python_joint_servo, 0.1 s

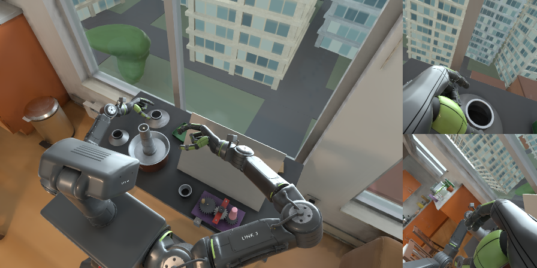R joints 112 43 -123 110 -148 -34 -38, 379 23 350, -63 76 -16, 77 64 4, 50, tips 15 14 124, 24 80 125, 6 79 125, -10 40 66, -21 39 60. L joints 17 33 10 73 71 -48 18, 590 400 63, 41 -71 -57, -87 -50 0, 57, tips 15 3 125, 15 -95 125, 6 -44 74, -10 -40 66, -22 -39 60. Torso joints 391. Base. Camera -33 -321 1111, 50 32 -81, 55 -84 1
right.servo_j([1.951, 0.754, -2.146, 1.926, -2.588, -0.593, -0.658])
right.gripper.move(0.050)
right.move_thumb(0.015, 0.014, 0.124)
right.move_index(0.024, 0.080, 0.125)
right.move_middle(0.006, 0.079, 0.125)
right.move_ring(-0.010, 0.040, 0.066)
right.move_little(-0.021, 0.039, 0.060)
left.servo_j([0.301, 0.582, 0.168, 1.273, 1.238, -0.839, 0.310])
left.gripper.move(0.057)
left.move_thumb(0.015, 0.003, 0.125)
left.move_index(0.015, -0.095, 0.125)
left.move_middle(0.006, -0.044, 0.074)
left.move_ring(-0.010, -0.040, 0.066)
left.move_little(-0.022, -0.039, 0.060)
torso.move(0.391)
base.move(0.000, 0.000, 0.000)

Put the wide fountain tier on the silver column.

right.gripper.move(0.051)
right.move_thumb(0.015, 0.014, 0.125)
left.servo_j([0.313, 0.551, 0.151, 1.236, 1.232, -0.811, 0.280])
left.gripper.move(0.052)
left.move_thumb(0.015, 0.000, 0.125)
left.move_index(0.015, -0.090, 0.125)
left.move_middle(0.006, -0.044, 0.075)
left.move_ring(-0.010, -0.041, 0.066)
